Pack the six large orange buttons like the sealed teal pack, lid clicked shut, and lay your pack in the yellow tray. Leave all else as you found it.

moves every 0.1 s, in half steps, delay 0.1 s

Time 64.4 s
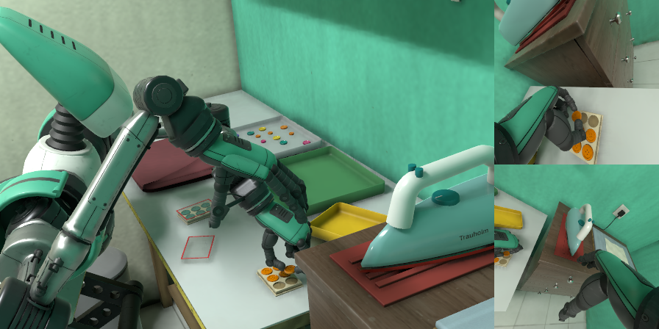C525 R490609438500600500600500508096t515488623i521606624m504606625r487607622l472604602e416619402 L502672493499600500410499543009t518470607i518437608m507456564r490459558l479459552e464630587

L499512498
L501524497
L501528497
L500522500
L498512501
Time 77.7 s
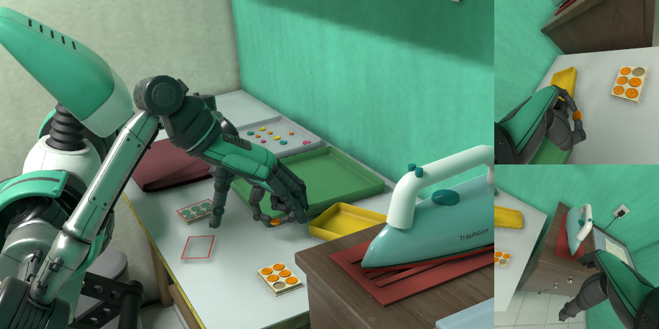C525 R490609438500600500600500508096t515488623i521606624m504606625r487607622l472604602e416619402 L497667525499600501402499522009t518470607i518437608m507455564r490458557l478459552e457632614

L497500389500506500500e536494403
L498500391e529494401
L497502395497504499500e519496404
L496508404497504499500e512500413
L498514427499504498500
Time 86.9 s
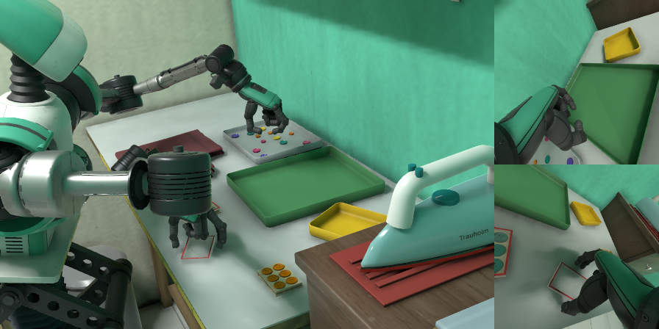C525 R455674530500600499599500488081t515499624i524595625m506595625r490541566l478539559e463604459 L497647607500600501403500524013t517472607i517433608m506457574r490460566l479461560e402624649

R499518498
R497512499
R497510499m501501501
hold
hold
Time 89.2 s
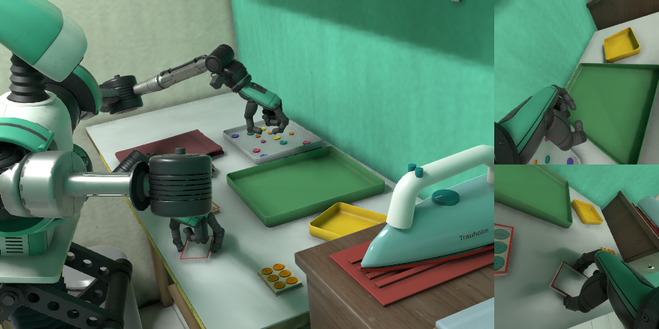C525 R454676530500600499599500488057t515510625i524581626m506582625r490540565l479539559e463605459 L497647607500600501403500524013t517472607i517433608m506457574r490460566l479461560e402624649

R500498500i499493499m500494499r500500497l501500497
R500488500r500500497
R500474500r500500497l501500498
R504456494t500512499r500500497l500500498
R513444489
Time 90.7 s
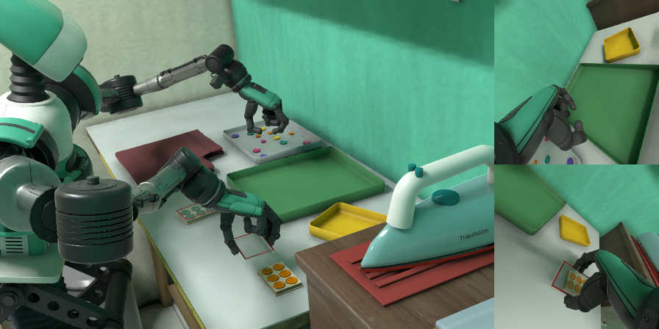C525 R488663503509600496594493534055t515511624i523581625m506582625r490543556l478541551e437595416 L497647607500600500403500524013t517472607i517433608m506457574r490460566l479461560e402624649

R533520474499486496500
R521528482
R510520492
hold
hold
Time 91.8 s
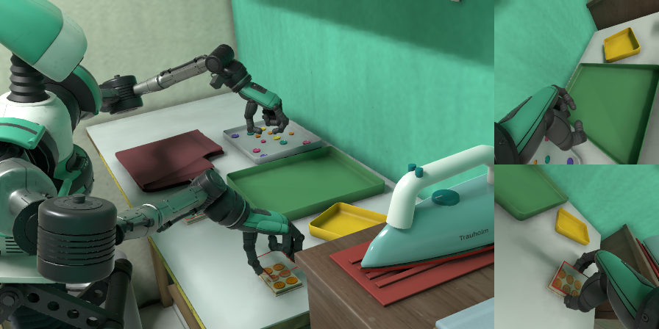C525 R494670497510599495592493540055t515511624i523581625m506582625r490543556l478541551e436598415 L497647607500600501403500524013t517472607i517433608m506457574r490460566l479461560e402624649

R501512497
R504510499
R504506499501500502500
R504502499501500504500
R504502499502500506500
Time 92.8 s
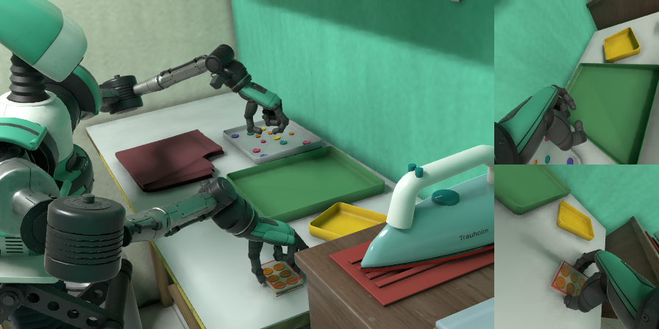C525 R496674497502600497592499538055t515511624i523581625m506582625r490543556l478541551e437599416 L497647607500600501403500524013t517472607i517433608m506457574r490460566l479461560e402624649

hold
R499500498501500502500
hold
hold
R500492500
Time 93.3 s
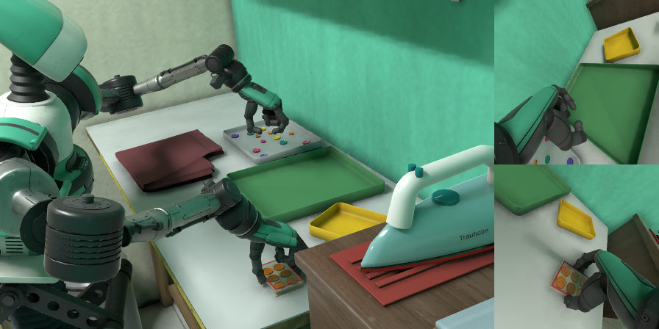C525 R496674497500600498592501538055t515511624i523581625m506582625r490543556l478541551e437599416 L497647607500600501403500524013t517472607i517433608m506457574r490460566l479461560e402624649

R500484500
R498484501499500496500
R496486501497500492500
R494488502497500491500e501490504
R496490501497500491500e501492502
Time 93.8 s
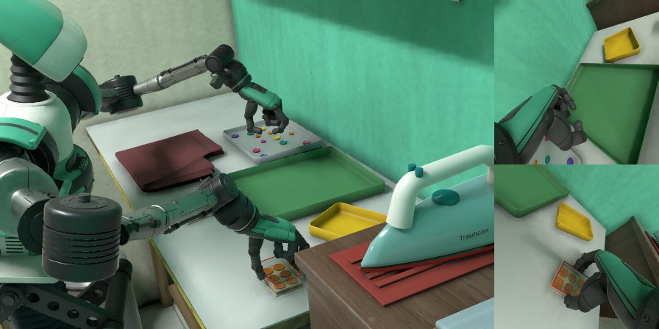C525 R495671497503600497592498538055t515511624i523581625m506582625r490543556l478541551e436597415 L497647607500600501403500524013t517472607i517433608m506457574r490460566l479461560e402624649

R495492504495500493500
R494494502495500493500
R496494501
hold
hold
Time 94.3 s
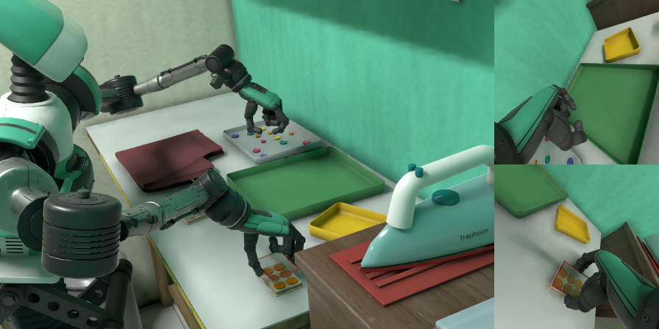C525 R495670497509599494592494539055t515511624i523581625m506582625r490543556l478541551e436597415 L497647607500600501403500524013t517472607i517433608m506457574r490460566l479461560e402624649

hold
R502508499
R500516500
R500516500
R500512500
R503508497
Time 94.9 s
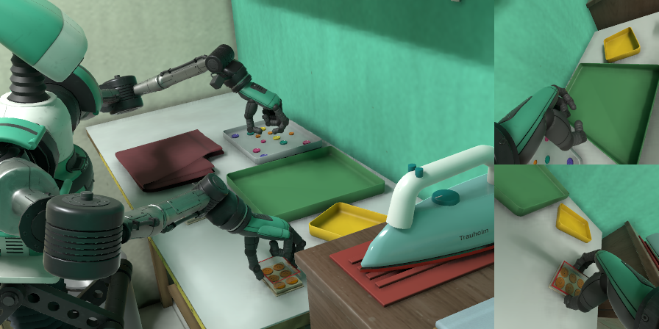C525 R495672497509599494592494539055t515511624i523581625m506582625r490543556l478541551e437598416 L497647607500600501403500524013t517472607i517433608m506457574r490460566l479461560e402624649

R505504496
R506500498501502502500
R504500499501500504500
R504502499502500506500
R502504499504500505500
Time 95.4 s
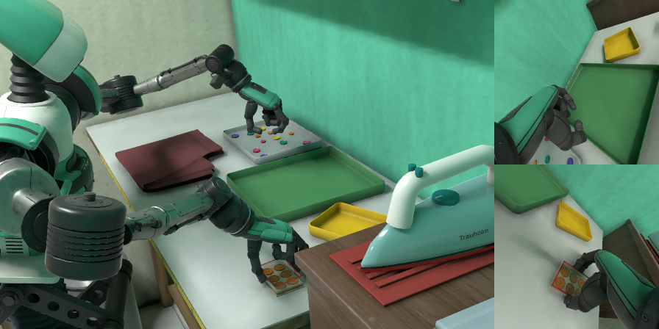C525 R496673497507600494592496538055t515511624i523581625m506582625r490543556l478541551e437598416 L497647607500600501403500524013t517472607i517433608m506457574r490460566l479461560e402624649

R502504499504500505500
R501504497503500508500
R502502499503500508500
R500502500502500506500
R500502500
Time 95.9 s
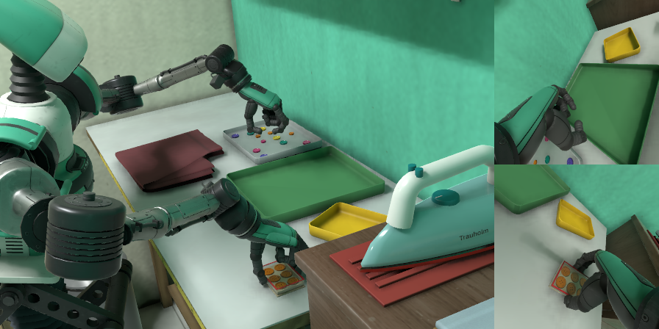C525 R496675497501600497592500538055t515511624i523581625m506582625r490543556l478541551e437598416 L497647607500600501403500524013t517472607i517433608m506457574r490460566l479461560e402624649

hold
hold
Rt501509499i500495500m499495499l500501500
R500496500t500503500i500498500m500498500l500501500
R500490500t500499500i500501500m500501500l500499500
R500484500t500499500m500502500l500499500
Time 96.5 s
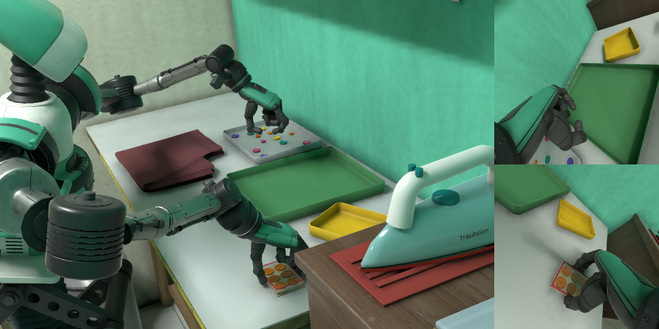C525 R496674497500600497592501538057t515510624i524582625m506582625r490543556l478542551e437598416 L497647607500600501403500524013t517472607i517433608m506457574r490460566l479461560e402624649

R500482500t500499500i500502500m500502500
R500484500t500498500i500503500m500503500
R499490498t500497500i500503500
Rt500498500r500499502l501500501
R498498501m500501500r500497503l501500503
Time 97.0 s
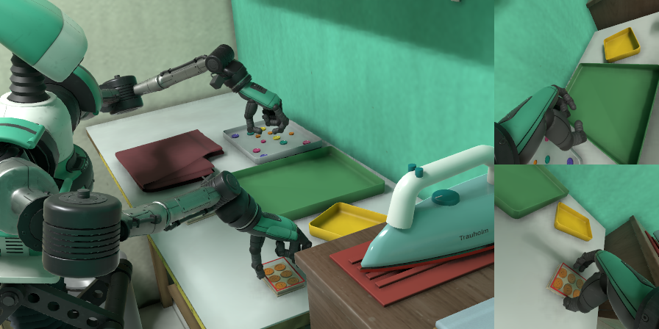C525 R496671496500600497592501538064t515507624i524585625m506586625r490543556l478541551e436597415 L497647607500600501403500524013t517472607i517433608m506457574r490460566l479461560e402624649

Ri500501500r500498506l501499503
Rr500500504l501499506
Rr500500503
R500500500503500501500t500498500i500503500m500503500r500500502
R501502497508500504500r500500502l500500502
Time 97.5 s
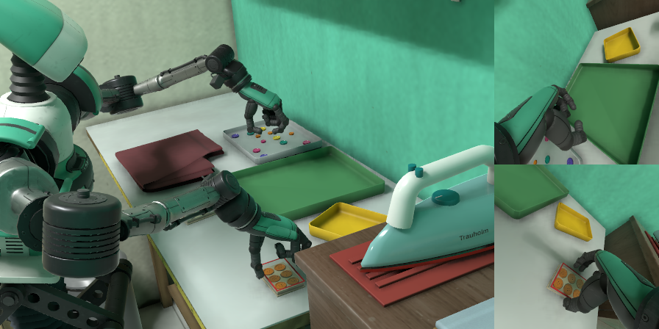C525 R496671497500600498592501538065t515507624i524587625m506586625r490541562l479539558e436597415 L497647607500600501403500524013t517472607i517433608m506457574r490460566l479461560e402624649

R502502495510500503500r500500502
R501504496511500502500r500500502
R501508496510500503500r500500502l500500501
R499516496
R499516498r500499501
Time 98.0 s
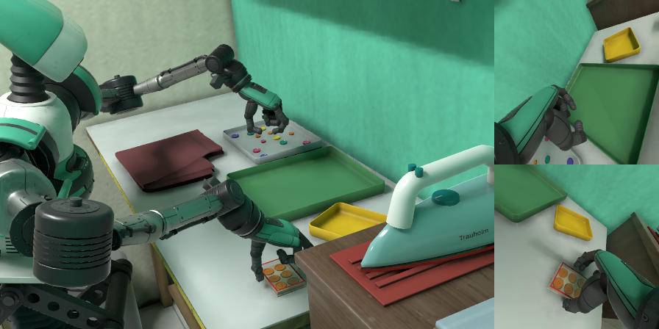C525 R496673496498600506592500538069t515505624i524589625m506589625r490541565l478539560e434599413 L497647607500600501403500524013t517472607i517433608m506457574r490460566l479461560e402624649

R500510500
hold
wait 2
Rt500505500i500494500m500495500
hold
Rt500505500i500494500m500495500
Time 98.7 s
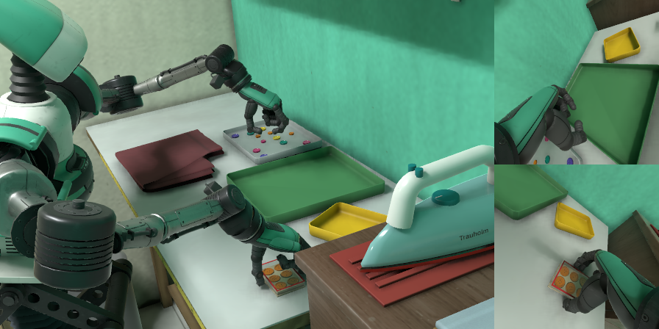C525 R496674496498600506592500538064t515507624i524586625m506586625r490540566l478539560e434599413 L497647607500600501403500524013t517472607i517433608m506457574r490460566l479461560e402624649

Rt500504500i500495500m500495500
Rt500504500i500495500m500495500
Rt500499500i500499500m500495500
Rt500503500i500499500m500499500
Rt501509500i500497500m500498500r500501498l501500498
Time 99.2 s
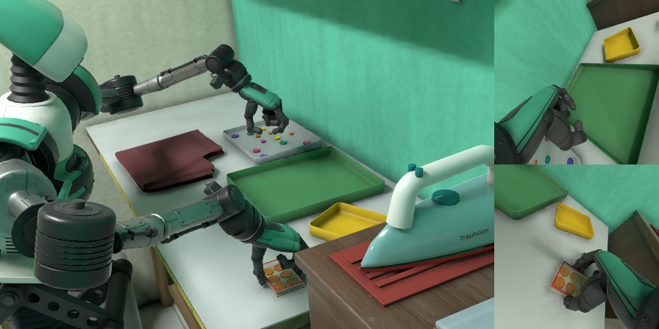C525 R496674496498600506592500538058t515509624i524581625m506581625r490540566l478539560e434599413 L497647607500600501403500524013t517472607i517433608m506457574r490460566l479461560e402624649

Rt501514499i499495500m500497499r500500497
Rm500496499l501500497
Rt500512499i499493500m500494499r500500497
Rm500493499r500500497l501500498
Ri500492499r500500497l500500498
Rr500500497l500500498
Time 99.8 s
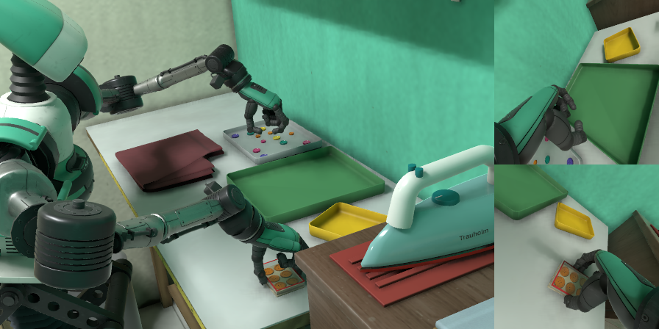C525 R496674496498600506592500538055t515511624i523581626m506581625r490540561l479540556e434599413 L497647607500600501403500524013t517472607i517433608m506457574r490460566l479461560e402624649

hold
R498498501i500494500r500501497l500501498
R497498503
hold
R499500503497500499500t501513499r499501499l500501498
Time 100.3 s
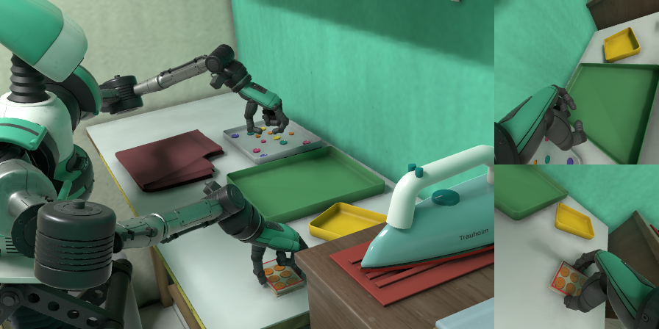C525 R496674496498600506592500538055t515511624i524581626m506581625r491541557l479540553e434599414 L497647607500600501403500524013t517472607i517433608m506457574r490460566l479461560e402624649

R499500503496502499500
hold
R500500500497500499500r500501499l500501499
R500502500
R498502501497500499500
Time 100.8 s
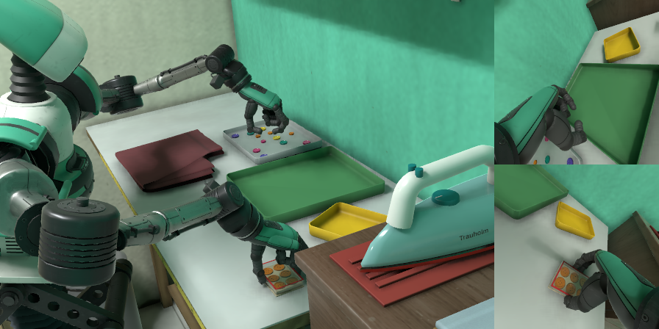C525 R496674497498600503593500538055t515511624i524581626m506581625r490542556l478542551e435599414 L497647607500600501403500524013t517472607i517433608m506457574r490460566l479461560e402624649

R500502500497500499500
R500500500497500499500
R500500500497500499500
R498500501497500499500
R498500501496500499500
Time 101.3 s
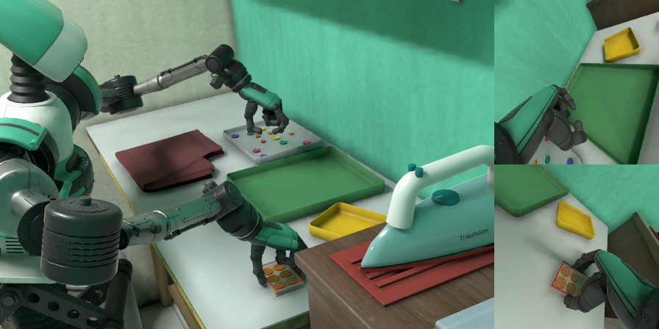C525 R496675496500600501593500538055t515511624i524581626m506581625r490542556l478542551e436599415 L497647607500600501403500524013t517472607i517433608m506457574r490460566l479461560e402624649

R499502503
R501502502497500499500
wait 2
Rt501509499i499495499m500496499r500501500
Rt500503500i500498500m500499500
Rt500499500i500501500m500501500r500499500
Rt500499500i500502500m500501500r500499500
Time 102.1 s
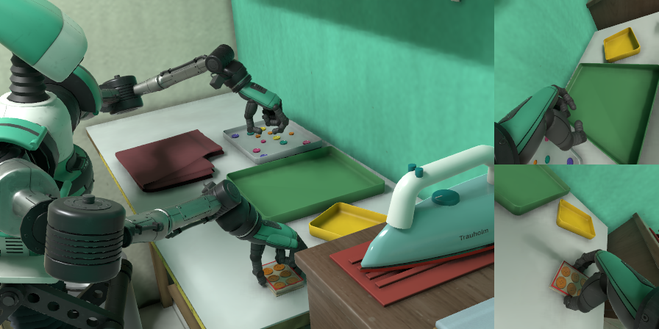C525 R496675497500600499593500538059t515509624i524583625m507583625r490542556l478542551e437599416 L497647607500600501403500524013t517472607i517433608m506457574r490460566l479461560e402624649

Rt500498500i500502500m500502500
Rt500498500i500503500m500503500
Rt500495500i500506500m500506500r500500501l500499501
Rt500496500r500498503
Rr500499506l500499504
Rr500499504l501497505
R498498501r500500503l501498506
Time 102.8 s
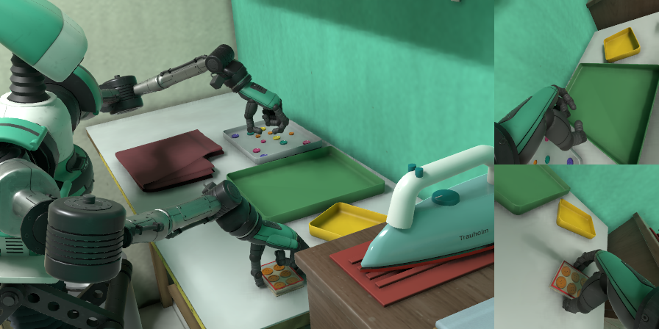C525 R496675497500600499593500538069t515504624i524588626m507589625r490540561l478540554e437599416 L497647607500600501403500524013t517472607i517433608m506457574r490460566l479461560e402624649

R497492499r500500502
R497486499t500501500r500500502l500501503
R497480499r500500502l500500502
R498478501r500500502
R500484500r500500502
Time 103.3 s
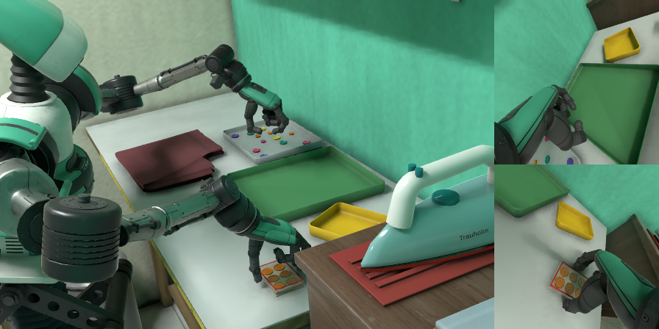C525 R495672496500600499593500538069t515505624i524588625m507589625r490540564l478539559e436598415 L497647607500600501403500524013t517472607i517433608m506457574r490460566l479461560e402624649

Rr500500502
hold
hold
Rt500506500i500495500m500494500
Rt500511500i500489500m500489500
Rt500512500i500488500m500488500
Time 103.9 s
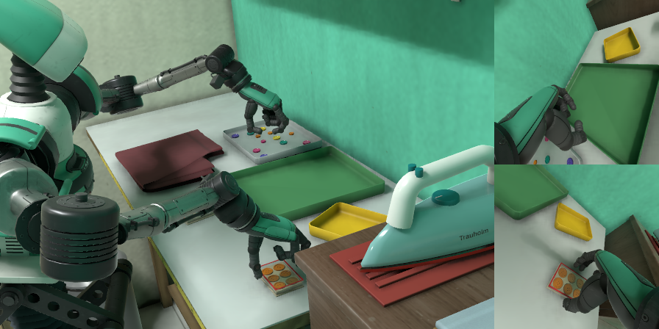C525 R496671496500600499593500538059t515510624i524584626m507583625r490540566l478539560e436598415 L497647607500600501403500524013t517472607i517433608m506457574r490460566l479461560e402624649

Rt500511500i500488500m500489500
Rt500504500i500495500m500495500
Rt500502500i500496500m500496500
Rt500503500
Rt500502500i499497500
Rt500507499i499495499m500496499r500500498l501501498
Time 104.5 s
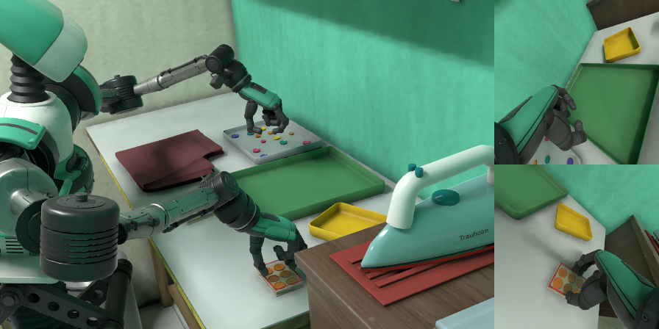C525 R496671496500600499593500538038t515520624i524572626m507572625r490540566l478539560e436598415 L497647607500600501403500524013t517472607i517433608m506457574r490460566l479461560e402624649

Rt500501500i500499500m500499500r499500500l501500500
R498504501i500501500r500500501
R497508499502498499500m500502500
R497514499e501500502
R497518499i500501500
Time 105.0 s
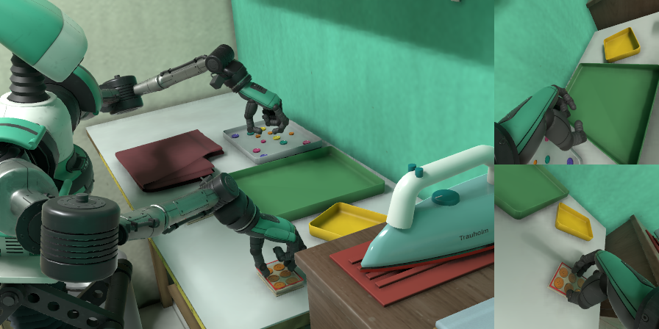C525 R495672497500600500592500539035t515522624i523571625m507572625r490540566l479539559e436598415 L497647607500600501403500524013t517472607i517433608m506457574r490460566l479461560e402624649

R497526499
R499534498
R499536498
Ri501502501
R499530496t502503500i501500500m500499500r500500499
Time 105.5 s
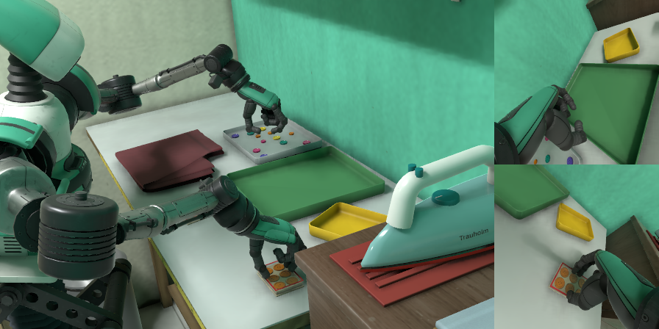C525 R495672497501600500592499539036t514521624i523570625m506572625r490540566l479539560e436598415 L497647607500600501403500524013t517472607i517433608m506457574r490460566l479461560e402624649

R499518496t502507500i501498500m500497500r500500498l500500498
R497506497t502511498i500496499m500496499r500500497l500500497
R497496497r500500497
R499492498t501508499i500497500r500500497l501500497
R500490500t500493501i500504501m500504501r500500502l500500502
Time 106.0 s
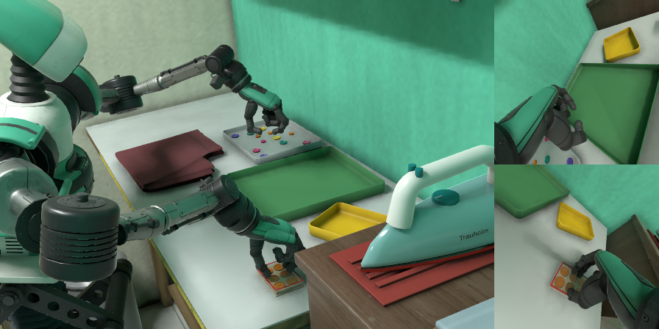C525 R495672496500600499592500539023t516530622i523567624m506568624r490540563l479539557e436598415 L497647607500600500403499524013t517472607i517433608m506457574r490460566l479461560e402624649

Rt499491502r500500502
hold
Rr500500502
Rl500500501
hold
Rt500495500i500505500m500505500
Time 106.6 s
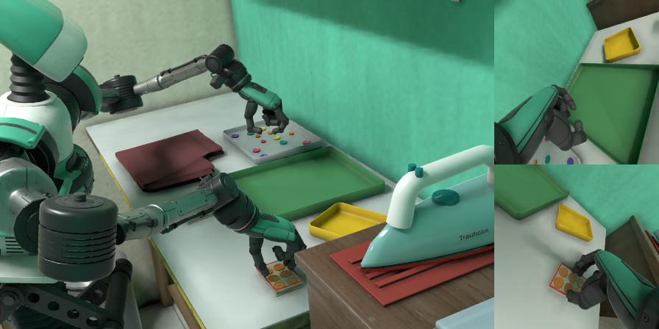C525 R495671496500600500592500539036t515521624i523571625m507572625r491540566l479539559e435597414 L497647607500600501403500524013t517472607i517433608m506457574r490460566l479461560e402624649

R500498500t500490500i500511500m500510500
Rt500485500i500516500m500515500
Rt500487500m500512500
R500504500
R500512500500498500500
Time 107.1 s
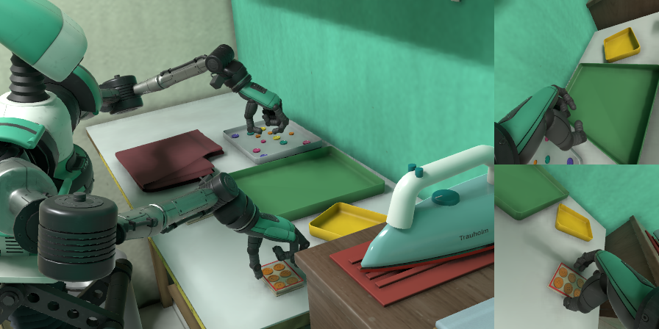C525 R495671496500600500592500539067t515506624i523588625m507588625r491540566l479539560e435597414 L497647607500600501403500524013t517472607i517433608m506457574r490460566l479461560e402624649

R500518500
R501520502
R501514502
R500506500
hold
